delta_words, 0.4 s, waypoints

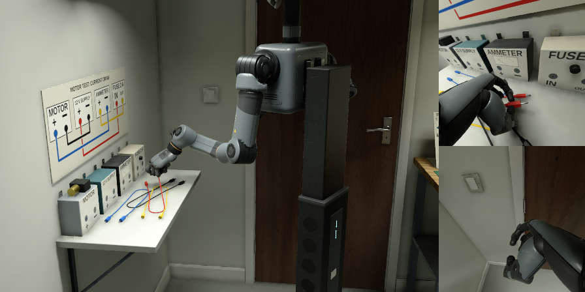R 129 499 2262, -64 76 9, 30 14 95, 11, tips 18 27 108, 26 65 109, 6 44 75, -13 40 67. L -273 642 1864, -15 92 37, 82 -9 56, 0, tips 17 -36 107, 25 -59 108, 6 -45 64, -14 -43 57. Base. Camera 1611, 0 27 96, 100 1 0

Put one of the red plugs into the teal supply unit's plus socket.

R right 0 open 1t500500500i500500500m500500500r500500501 L left 8 up 32 near 57 tipaway 4 ccw 15 tipright 4 open 1t501493497i500506497m500500500r500500500
